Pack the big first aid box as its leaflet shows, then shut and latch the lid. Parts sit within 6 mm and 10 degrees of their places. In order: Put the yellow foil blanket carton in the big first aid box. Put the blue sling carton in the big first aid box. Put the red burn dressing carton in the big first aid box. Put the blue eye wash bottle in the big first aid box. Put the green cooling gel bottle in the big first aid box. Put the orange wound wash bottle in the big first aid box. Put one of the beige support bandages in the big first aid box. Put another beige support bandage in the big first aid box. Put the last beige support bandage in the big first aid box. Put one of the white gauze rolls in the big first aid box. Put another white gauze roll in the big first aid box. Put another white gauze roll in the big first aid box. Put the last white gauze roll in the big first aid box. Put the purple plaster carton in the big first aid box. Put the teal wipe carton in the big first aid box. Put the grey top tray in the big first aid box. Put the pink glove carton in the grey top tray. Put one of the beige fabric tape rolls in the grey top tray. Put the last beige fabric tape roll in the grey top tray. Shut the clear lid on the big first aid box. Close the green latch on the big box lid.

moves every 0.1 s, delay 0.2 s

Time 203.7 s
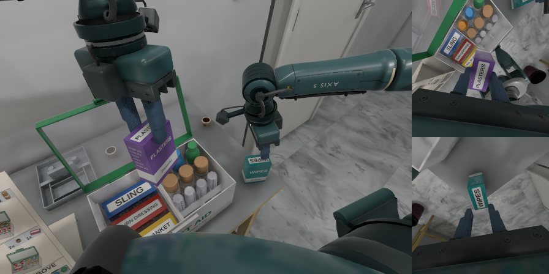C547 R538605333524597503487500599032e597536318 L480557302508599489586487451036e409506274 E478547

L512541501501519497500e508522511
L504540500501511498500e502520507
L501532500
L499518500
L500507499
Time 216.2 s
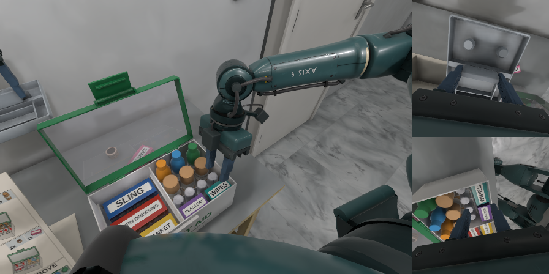C547 R506599312488596475560486421041e586533324 L393561334501600500580499560069e387514260 E478547

L544488464
L548494463499499499500
L548497463e496491486
L549499464e499489489
L551502465e502489493
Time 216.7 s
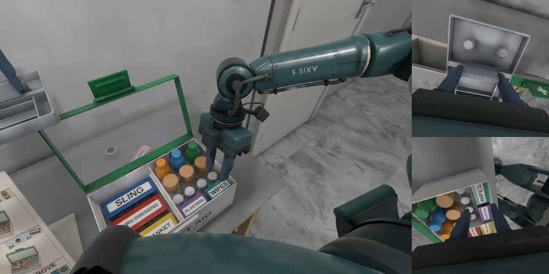C547 R506598313488596475560486421041e586532324 L413549317500600500580500560069e383506249 E478547

L552505467e505491499
L553509470e509492506
L554513473e512491512
L552521481500501498500e517493519
L548530491
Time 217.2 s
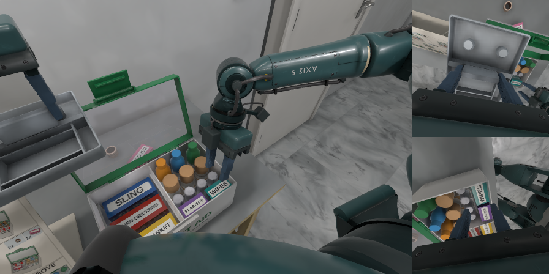C547 R506598313488596475560486421041e586532324 L439550299499600500580501561069e386501247 E478547

L537542500
L522553506499500499500
L509559506e505522522
L502560503e502524518
L501553500e501522514
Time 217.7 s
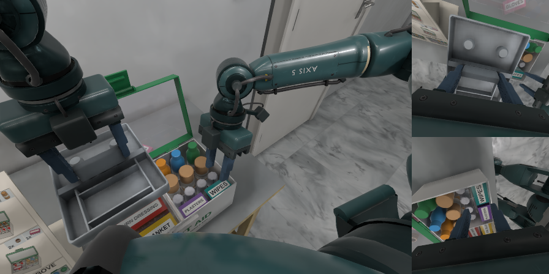C547 R506598312488596475560486421041e586532324 L459567295500600499580500560069e394502260 E478547

L501542500
L500527500
hold
L500503499
hold
